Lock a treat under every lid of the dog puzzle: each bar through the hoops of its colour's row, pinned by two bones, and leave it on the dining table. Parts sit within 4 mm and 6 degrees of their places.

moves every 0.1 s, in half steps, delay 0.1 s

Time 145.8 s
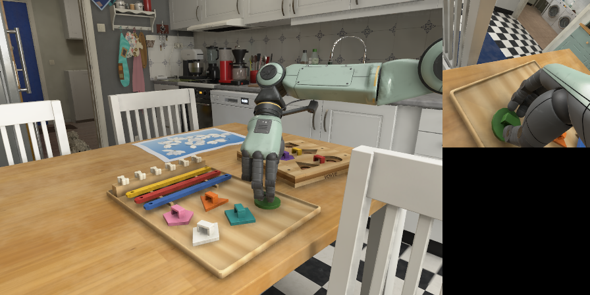C516 R523573403501600500462500407025t520534648i531578650m509578650r487548579e601505386

hold
hold
R500500500t500503500i500496500m500496500
Rt500504500i500495500m500494500
Rt500504500i500495500
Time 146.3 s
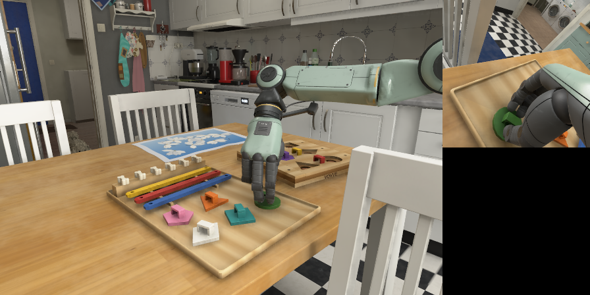C516 R524573403500600500462500407022t520535648i531576650m509576650r487548579e601505386

Rt500504500i500495500m500494500
Rt500503500i500495500m500494500
Rt500499500i500494500m499497500
Rt500503499i500498499m499498499
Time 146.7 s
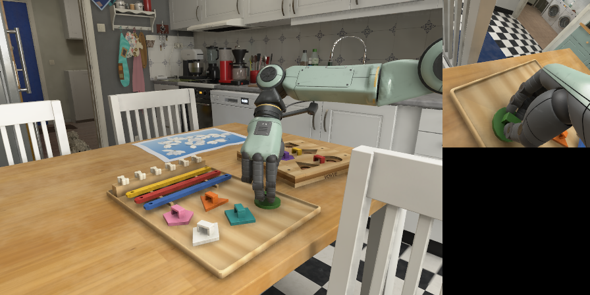C516 R523573403500600500462500407013t520538649i531570650m509570651r487548579e601505386

Rt501509498i499498499m499497498r500500497
Rt501515496i499497498m500495497r500500496
Ri499495498
R500488500t501513496i499493497m500494497r500500497
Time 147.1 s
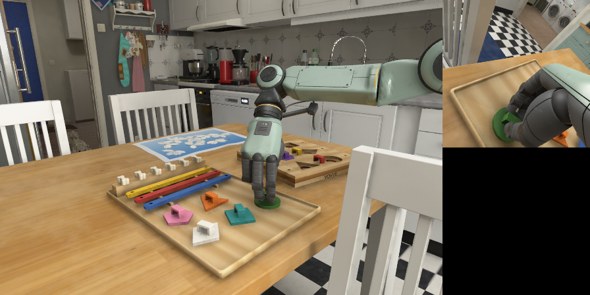C516 R523573403500600500462500407012t520539648i531570650m508569650r487548576e601505386

R500468500i499493498r500500497
R510450509500502500500m499493497r500500497
R525436524500508500500r500501497
R544440544498516501500r500501497
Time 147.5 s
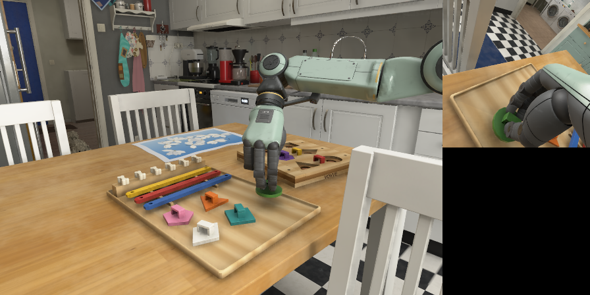C516 R525564405500600501461500408011t520539648i531570650m508569650r487549573e602505386

R562458561498522501500
R573476572499524498500r500501497
R576490575501524497500
R574498575501526497500
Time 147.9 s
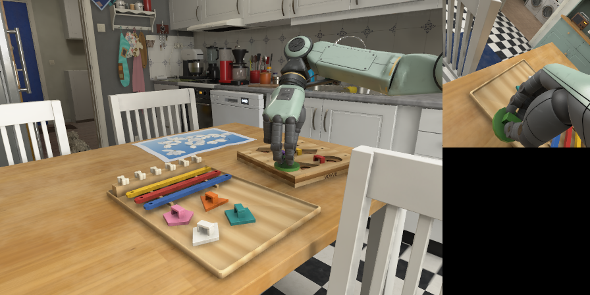C516 R541556420499600500444499417011t520539648i531570650m508569650r487550569e611507385

R576502575501526497500r500502499
R577502576501526497500
R577500576501526497500
R577500576501526497500
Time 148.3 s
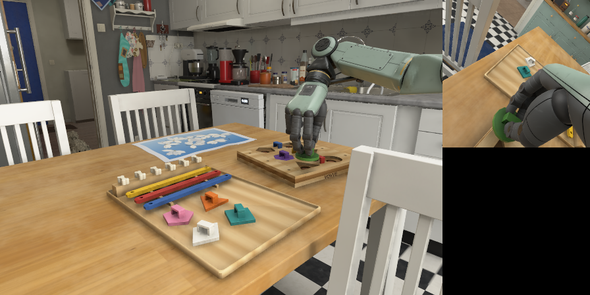C516 R555556435499600500431499428011t520539648i531570650m508569650r487552568e615507386

R577502576502526499500
R574506573502524499500
R570512571501522497500
R557516559501520497500
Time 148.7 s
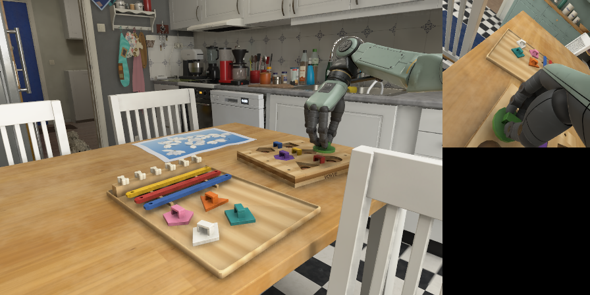C516 R572557451499600500418499442011t520539648i531570650m508569650r487552567e618507390

R538522539501514497500
R521522519
R509510507
hold
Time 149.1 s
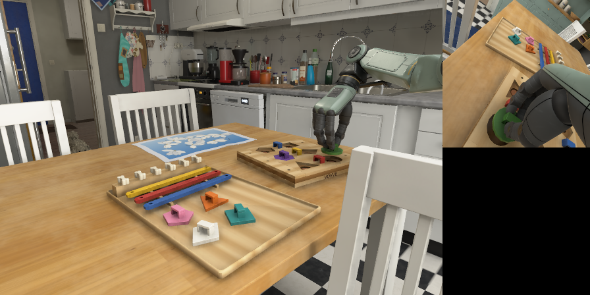C516 R579561459500600500414500449011t520539648i531570650m508569650r487552567e619506394

hold
hold
R498516501
R498530501501500502500
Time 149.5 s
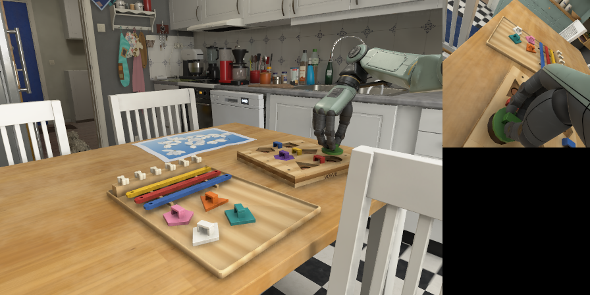C516 R579561459500600500414500449011t520539648i531570650m508569650r487552567e619506394

R499526498
R499518498t500512497m500494498
R499516498
R500512500
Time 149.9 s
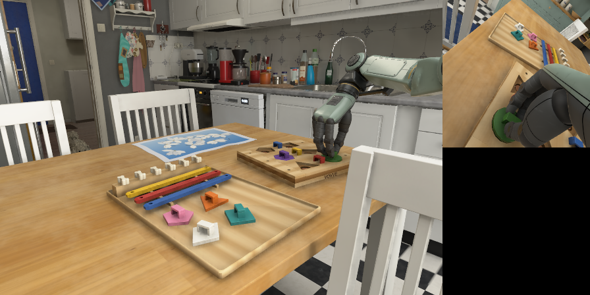C516 R579567458499600500414500449011t519539648i531570650m508570650r487552567e619506394

R500508500
hold
R500500500
hold
Rt500510497i499495498m500495498
Rt500503499i500498499m500498499
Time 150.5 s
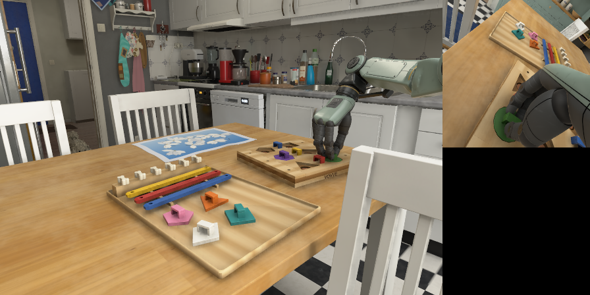C516 R579568459499600500414500449011t519539648i531569650m508570650r487552567e619506394

R500500500498500501500t500499500i500501500m500501500
hold
Ri500501500m500501500
Rt500499500i500501500m500501500
Rt500497500i500503500m500503500
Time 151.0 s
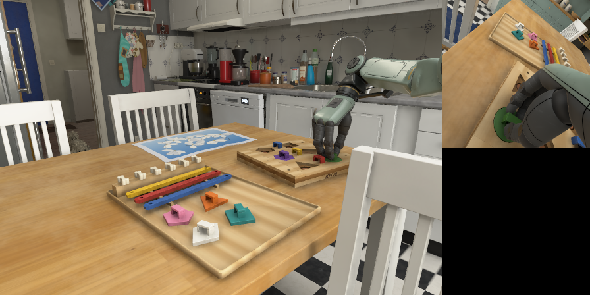C516 R579568459499600499414499449015t519537649i531571650m509571650r487552567e619506395

Rt500494500i500507500m500508500r500498503
Rt500496500m500507499r500497507
Rt500499500r500497508
R499496498t501501500r500499507
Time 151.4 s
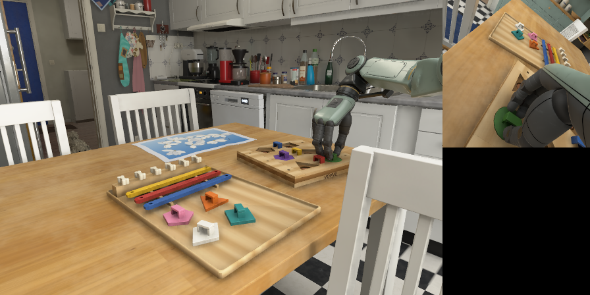C516 R579568459499600500414499449025t519532649i531577650m508576649r487549573e619506395

R497478497m500504501r500500505
R489460494500498500500r500500503
R460462476500496500500t500501500m499500500
R430476457499494498500m500499500r500500501
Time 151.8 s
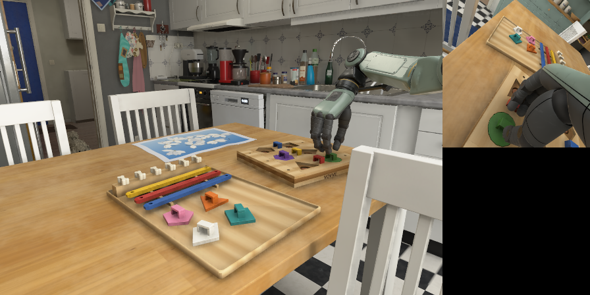C516 R575561456499600500415499448026t520534649i531578650m508580650r487549579e619506393

R418488447499494498500
R415496446500496500500m500499500
R415500446501494502500
R415500446499494503500
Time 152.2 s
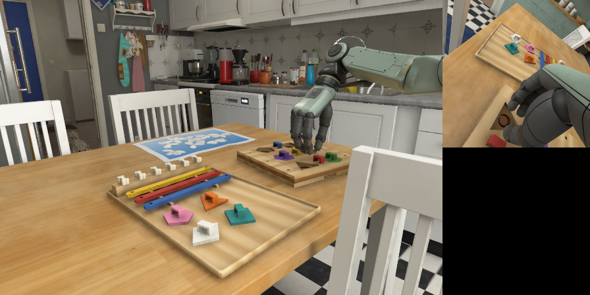C516 R556559444500600500417501444025t520534649i531578650m508579650r487549580e615507388

R414500445499494503500
R412500445499494503500
R412500445499494503500
R412500445501494502500
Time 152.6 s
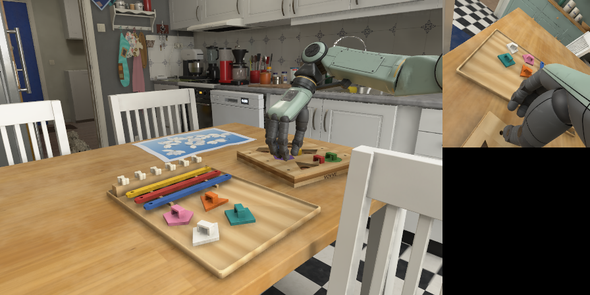C516 R539559434500600500419500441025t520534649i531578650m508578650r487549580e612507387

R413500447501496502500
R413500447499496503500
R413502447499494503500
R413502447498494501500
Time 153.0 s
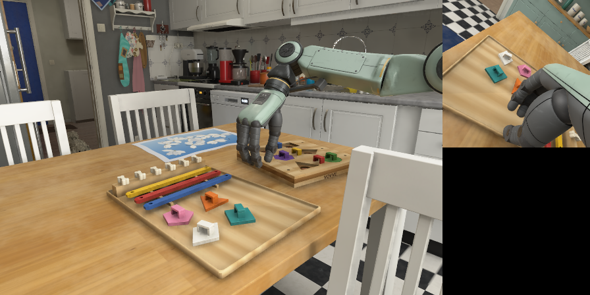C516 R520559422500600500422501437025t520534649i531578650m508578650r487549580e606506387

R415502446498494501500
R415504446499494503500
R419510451501496502500
R428516456501496502500
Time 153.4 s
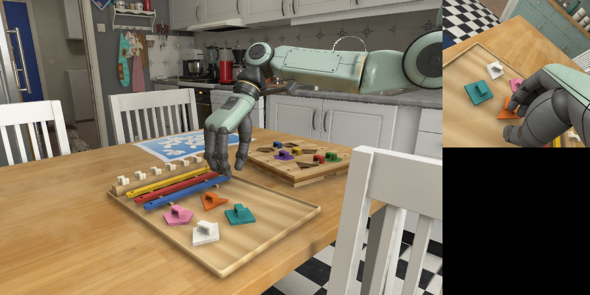C516 R499561408501600500425501434025t520534649i531578650m508578650r487549580e592502389

R448522469
R472526484499498503500
R489518494
R497506499
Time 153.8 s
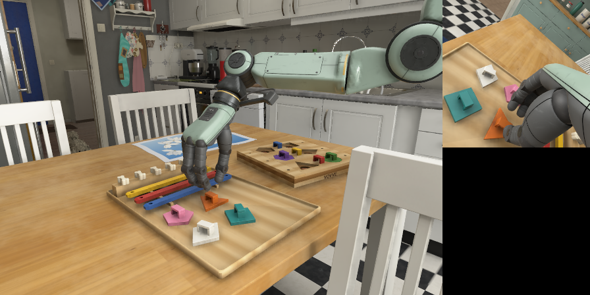C516 R492565404501600500427501432025t520534649i531578650m508578650r487549580e587500390

hold
hold
R500512500
R500524500
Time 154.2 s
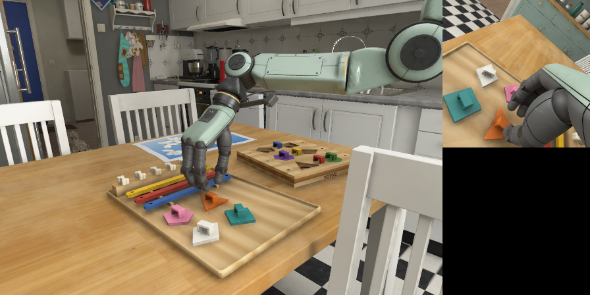C516 R491566404500600500427500432025t520534649i531578650m508578650r487549580e587500390

R500526500
R498522501
R500518500
R500516500
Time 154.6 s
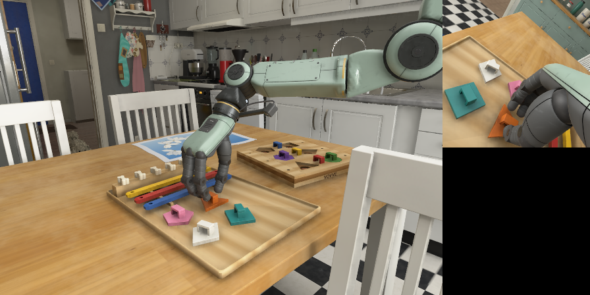C516 R491571404500600500427500432025t520534649i531578650m508578650r487549580e586500390

hold
R500502500
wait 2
Rt500503500i500496500m500497500
Rt500505500i500495500m500495500
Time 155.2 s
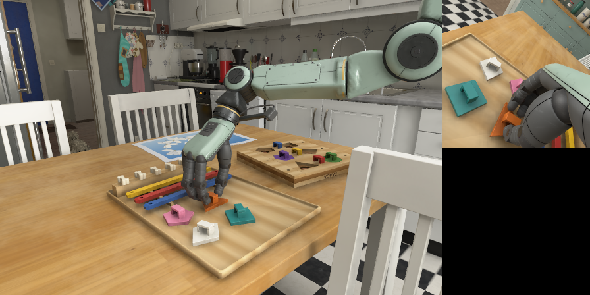C516 R491573404500600500427500432025t520534649i531578650m508578650r487549580e586500390

Ri500495500
Rt500504500i500495500m500495500
Rt500504500i500495500m500495500
Rt500499500i500497500m500495500
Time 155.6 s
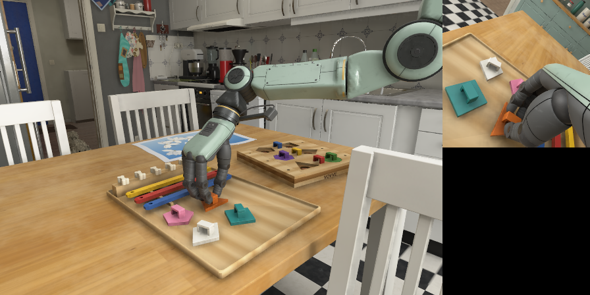C516 R491573404500600500427500432014t520539649i531572650m508572650r487549580e586500390

Rt500503499i499498499m500499499
Rt501509497i499497498m500498498r500500497
Rt501515496i499495498m500497498
Rr500500496
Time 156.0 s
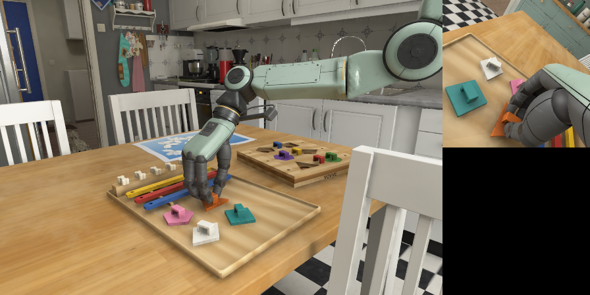C516 R491573404500600500427500432012t520540648i531571650m508571649r487549578e586500390

R500488500i499494498m499495498r500500497
R500470500t501511497r500500497
R511450506r500500497
R527434517500502500500r500501497
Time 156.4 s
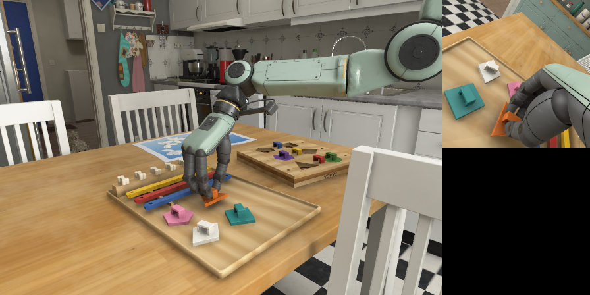C516 R492568404500600500427500432011t519541648i531571650m508572650r487549574e586500390

R550438531500504500500r500501497
R571458546499506498500
R583478554499508498500r500501497
R589490558499510498500
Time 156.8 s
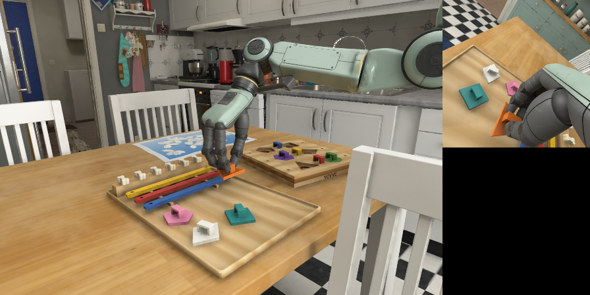C516 R506556413499600500423499436011t519541648i531571650m508572650r487550570e598504389

R591498558499510498500
R588500557499508498500r500501499
R588500557501508497500
R589502558501508497500
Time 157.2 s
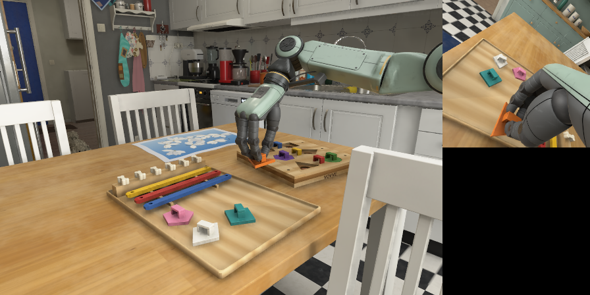C516 R526556426499600500419499441011t519541648i531571650m508572650r487551568e608506387

R589502558501508497500
R591502558501510497500
R588506557501510497500
R582512553499508498500
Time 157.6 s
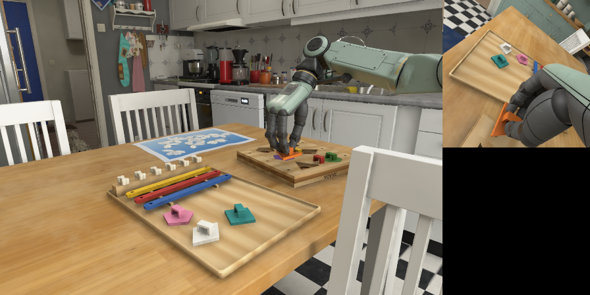C516 R546556439499600500415499447011t519541648i531571650m508572650r487552568e614507386

R566518544499506498500
R545524529
R524520516501502497500
R509510505
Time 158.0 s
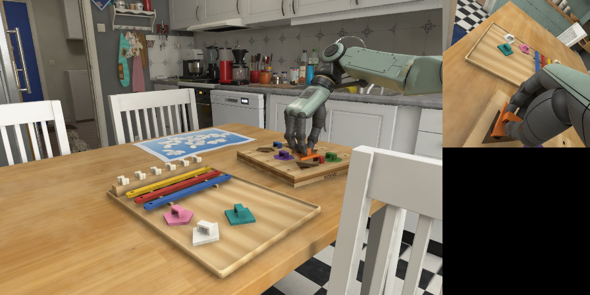C516 R556560446500600499413499450011t519541648i531571650m508572650r487552568e616507388

hold
R500500500
hold
R501508502
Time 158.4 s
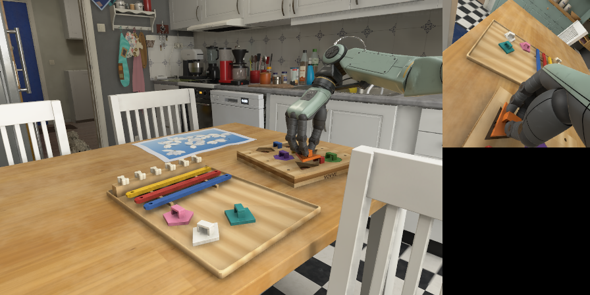C516 R557561446500600500413500450011t519541648i531571650m508572650r487552568e616507388

R500522500501504502500
R502528499502506504500
R502524499
R500518500
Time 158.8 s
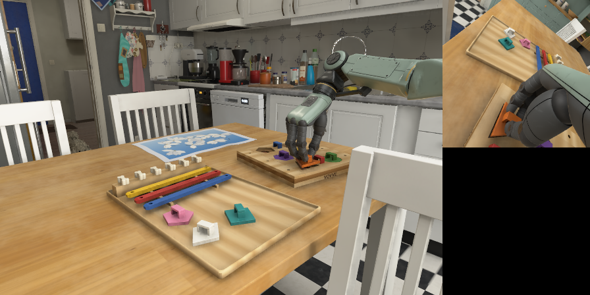C516 R557566446499600500412499452011t519541648i531571650m508572650r487552568e617507386

R498514501
R500510500
R500504500
hold
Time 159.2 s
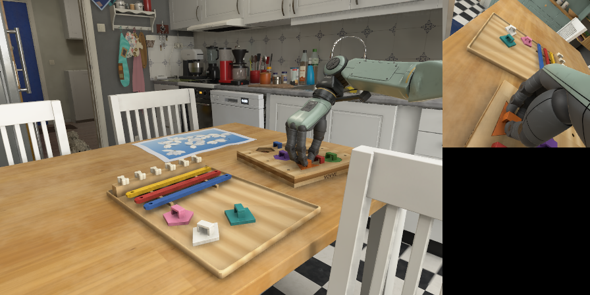C516 R557568446499600500412499452011t519541648i531571650m508572650r487552568e617507386

hold
Rt500506498i499497499m500497498
Rt500499500i500499500m500499500
Ri500501500m500501500
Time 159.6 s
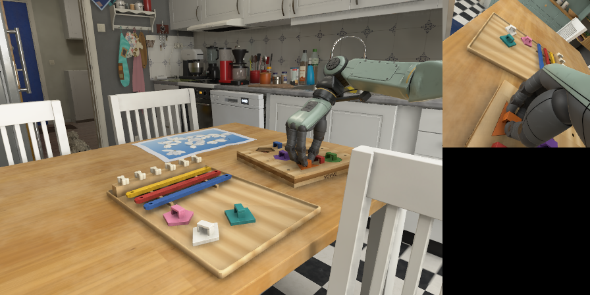C516 R557568446499600500412499452012t519540648i531571650m508572649r487552568e617507386

Rm500501500
Rt501500500i500501500m500501500
Rt500499500i500502500m500502500
Rt500495500i500506500m500505500r500500501
Rr500498505
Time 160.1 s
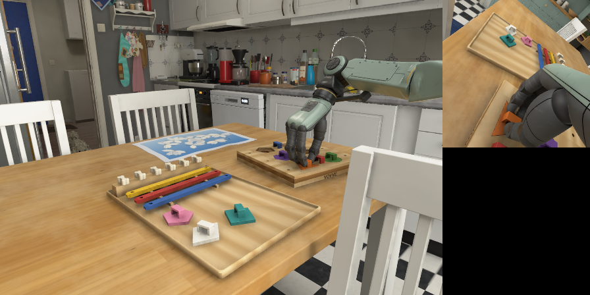C516 R557568446499600500412499452016t520539649i531573650m508574650r487552568e617507386

Rr500499506
Ri500501500r500499506
R499488498r500499506
R497466497r500498505
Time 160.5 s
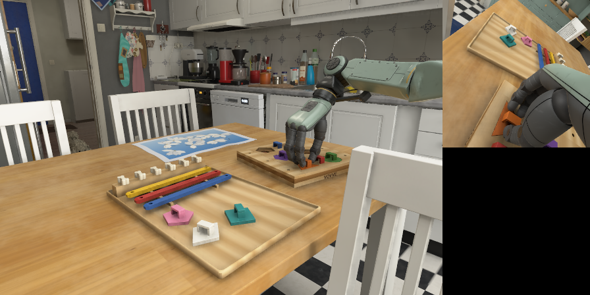C516 R557568446499600500412499452025t519534649i531578650m508578650r487550574e617507386

R483460481500502500500r500499504
R461468453500506500500
R444482432500510500500
R437490426500510500500
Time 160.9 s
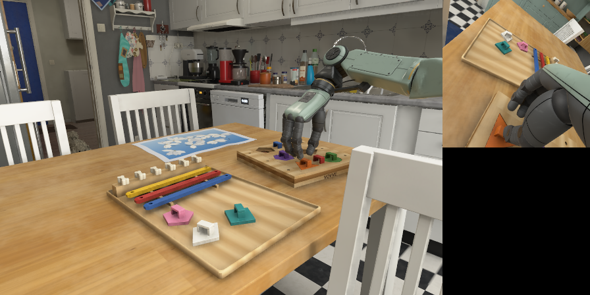C516 R552561441499600501411499454025t519534649i531578650m508578650r487548579e617508383

R437496426498510501500
R437500426498510501500
R435502427498510501500
R435502427498510501500
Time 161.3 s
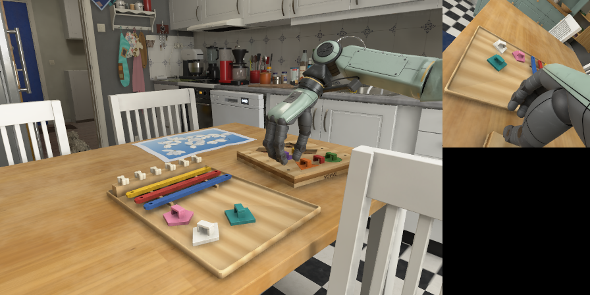C516 R538559424500600501408500461025t519534649i531578650m508578650r487549580e620509375

R436500425499510503500
R436500425501510502500
R437502426500510500500
R435504427498510501500
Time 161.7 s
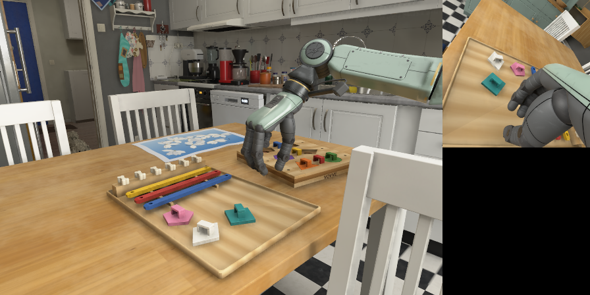C516 R524559408500600501405501469025t519534649i531578650m508578650r487549580e621509373

R438508428499510503500
R443514435499508503500
R455520449499506503500
R472526468
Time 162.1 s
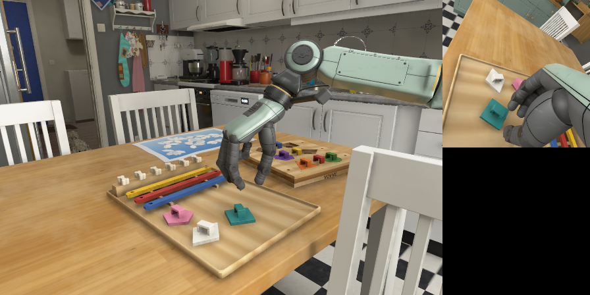C516 R511561392501600501403501475025t519534649i531578650m508578650r487549580e618509373

R487522484498502501500
R495510493
hold
hold
